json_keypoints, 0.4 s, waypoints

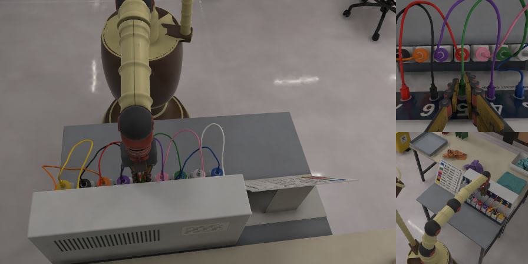R 768 155 937, 2 1 -100, -26 96 0, 12. Base. Camera 1243 291 1904, -57 1 -82, -10 99 8
{"arm": {"points": [765.8, 153.7, 1057.3, 772.6, 139.0, 937.3, 764.1, 170.2, 937.4]}, "base": [0.0, 0.0, 0.000]}

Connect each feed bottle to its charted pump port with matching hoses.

{"arm": {"points": [768.9, 154.1, 1058.5, 774.6, 145.3, 938.6, 769.4, 164.7, 938.6]}, "base": [0.2, 0.0, 0.000]}
